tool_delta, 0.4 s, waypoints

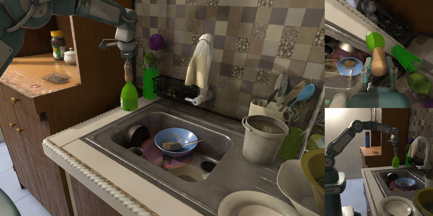R -130 236 842, -1 97 23, -2 -23 97, 30. Base. Camera 420, 2 43 90, 100 -4 0

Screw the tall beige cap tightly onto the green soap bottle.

R501507504503500500470 B500500500
